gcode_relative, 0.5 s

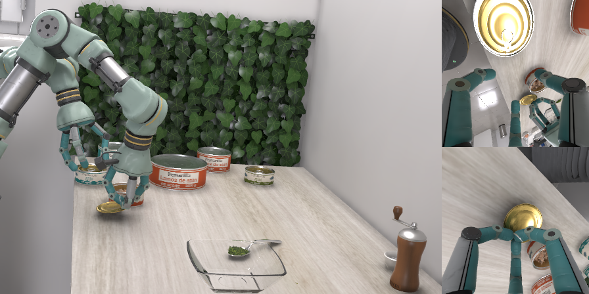R 258 -503 31, 4 21 -98, 65 74 19, 3, tips 0 -12 131, 5 3 133, -9 7 132. L 338 -312 76, 4 -43 -90, 90 -37 22, 75, tips 0 46 147, 40 -23 146, -39 -22 147. Camera -888 -1479 523, 82 52 -22, 55 -83 10

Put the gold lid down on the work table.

T1 G91 G1 X0.3 Y0.2 Z-14.9 A0.0 B0.0 C0.0 S0.7
T1 M100 (thumb) 0.0 -1.1 0.2
T1 M100 (middle) -1.0 0.9 0.2
T2 G91 G1 X0.0 Y0.0 Z0.0 A0.0 B0.0 C0.0 S75.4
